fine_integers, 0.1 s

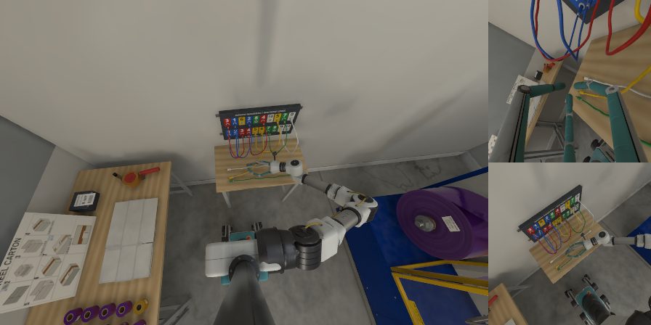R 500 -84 156, 28 89 -37, -8 -36 -93, 21, tips 0 -17 200, 14 9 199, -15 8 200. Base. Camera 43 -16 1137, 45 -3 -89, -9 -100 -1
50015,-8379,15569,-19391,2605,-2209,2060,0,-1656,19958,1418,855,19910,-1497,802,19959,0,0,0

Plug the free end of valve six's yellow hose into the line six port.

50149,-6064,13010,-21247,1500,-1032,2129,0,-1676,19963,1490,810,19958,-1552,841,19961,14,5,4
